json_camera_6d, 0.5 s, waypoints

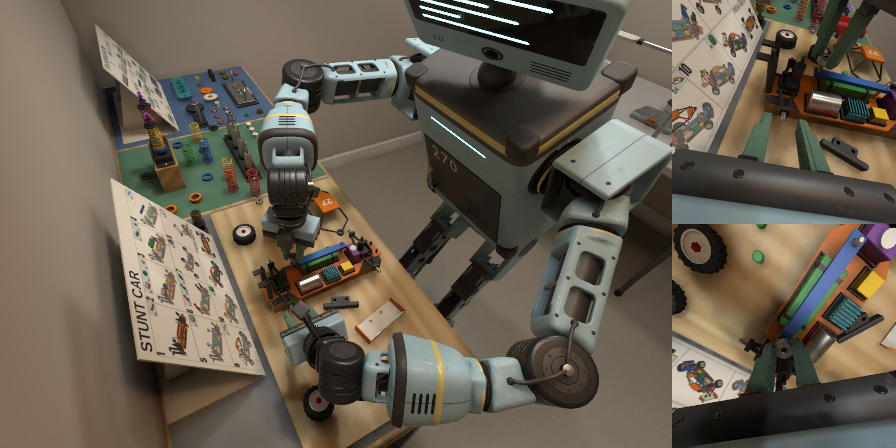R -97 71 788, -4 68 73, 96 22 -15, 21. L -80 185 716, -42 -19 88, 88 -32 35, 30. Base. Camera 742, 4 -68 -73
{"right": {"position": [-0.097, 0.071, 0.788], "rotation": [0.266, -0.701, 0.662, 0.963, 0.225, -0.149], "gripper": 0.021}, "left": {"position": [-0.080, 0.185, 0.716], "rotation": [-0.211, -0.929, -0.305, 0.881, -0.316, 0.353], "gripper": 0.030}, "base": [0.000, 0.000, 0.000]}

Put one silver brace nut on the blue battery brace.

{"right": {"position": [-0.097, 0.080, 0.798], "rotation": [0.266, -0.701, 0.662, 0.963, 0.225, -0.149], "gripper": 0.000}, "left": {"position": [-0.080, 0.185, 0.717], "rotation": [-0.211, -0.929, -0.305, 0.880, -0.316, 0.353], "gripper": 0.030}, "base": [0.000, 0.000, 0.000]}
